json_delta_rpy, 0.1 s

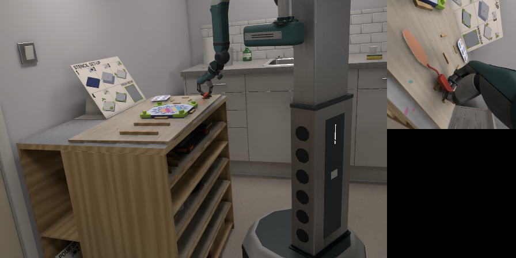R 554 64 886, 24 -33 -91, 80 60 -1, 13, tips 16 32 124, 24 60 125, 7 60 125. Base. Camera -869 1216 1227, 77 -57 -28, -61 -79 -9

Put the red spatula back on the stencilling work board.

{"arm": {"position": {"x": -0.2, "y": -0.3, "z": -1.3}, "grip": 0.00}}
